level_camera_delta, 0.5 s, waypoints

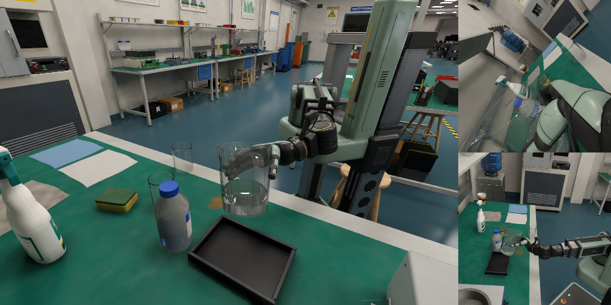R 43 272 423, -55 12 -83, -79 23 56, 96, tips 13 -14 122, 21 106 122, 3 103 126, -13 101 122. Camera 1242, 0 47 88, 100 -1 0

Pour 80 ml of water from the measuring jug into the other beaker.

R479496481475463499493t499534503i500484504m502470498r501490502
